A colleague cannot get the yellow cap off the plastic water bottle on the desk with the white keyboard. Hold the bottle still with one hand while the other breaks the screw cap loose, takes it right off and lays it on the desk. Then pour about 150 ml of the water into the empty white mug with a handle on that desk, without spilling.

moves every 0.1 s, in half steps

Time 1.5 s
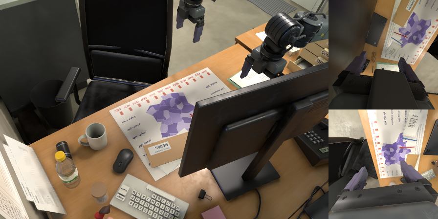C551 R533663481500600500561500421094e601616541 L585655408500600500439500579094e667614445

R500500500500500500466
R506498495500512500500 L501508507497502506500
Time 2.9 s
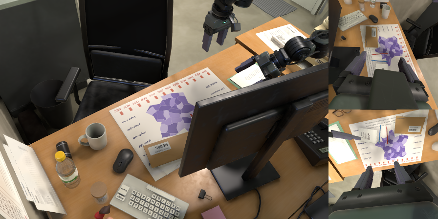C551 R556656455500600501414500448060e593612533 L585680438424564488479494598094e710617463

R543486452500578500500 L502538552484518542500
R536488459499568501500 L502532547486516535500
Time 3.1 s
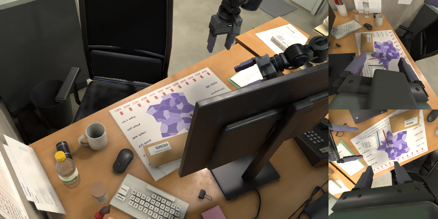C551 R560654450500600501403500475060e592610528 L585684444414551490487497599094e712616463

R530490467499554501500 L503526536489514526500
R518494481499532499500 L500516524492510518500
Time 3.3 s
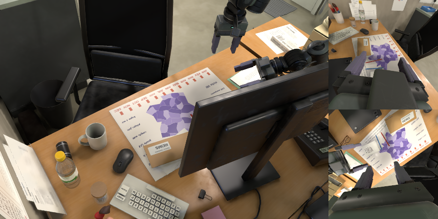C551 R563653447499600500400499493060e591609525 L585687448410542492492500600094e711616462

R506496492499512499500
hold
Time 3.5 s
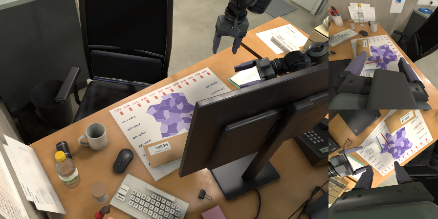C551 R563653447500600500400500496060e591609524 L585687448409541493492500600094e711616462

hold
hold
B501499501
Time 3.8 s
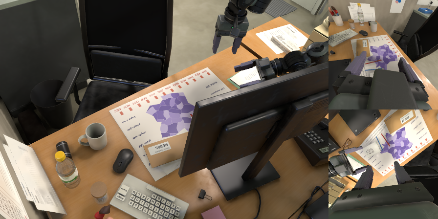C551 R563653447500600500400500495060e591609525 L585687448409541493492500600094e711616462

B505497502
B511494504
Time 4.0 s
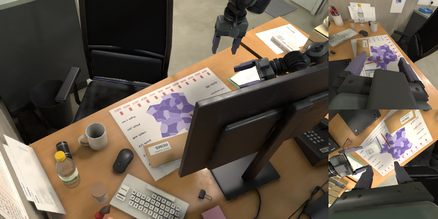C551 R562653446500600500400500495060e590609524 L584687448409541493492500600094e710616462

B517490506
B522487507
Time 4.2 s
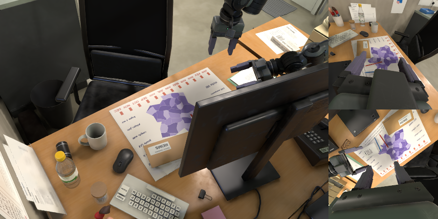C551 R558653444500600500400500494060e586609523 L580687446409541492491500600094e707616462

B527484509
R499500499 B531481511
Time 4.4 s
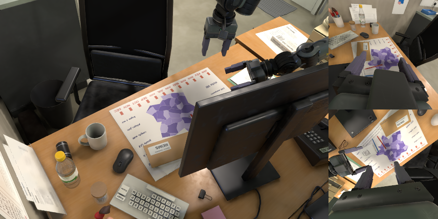C551 R552653442500600500400500492060e579609521 L574687444409541490489500599094e701616461

B536479513
B540477515
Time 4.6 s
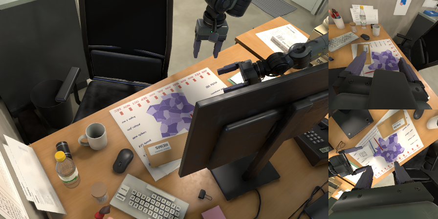C551 R544653438500600500400500490060e570609518 L565687441409541488487500599094e693616461

B544474516
B548472517
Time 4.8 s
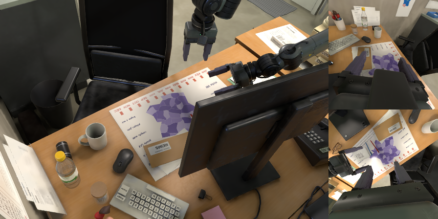C551 R534653434500600500401500488060e559609515 L556687437410541486485500599094e683616461

L499500501 B552470518
B554469519
